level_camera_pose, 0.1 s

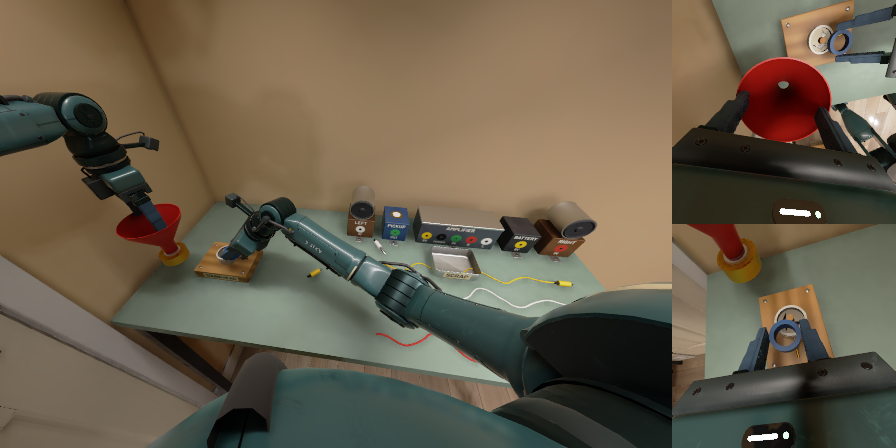R -276 444 396, -73 67 12, 16 -1 99, 42. L -408 316 372, 2 100 -1, 83 -2 -56, 90. Base. Head -16 42. Camera 532, 0 67 74, 100 0 0
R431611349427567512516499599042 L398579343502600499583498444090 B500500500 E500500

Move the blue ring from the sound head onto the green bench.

R441614344427567513517500599036 L398579343502600499583498444095 E501500
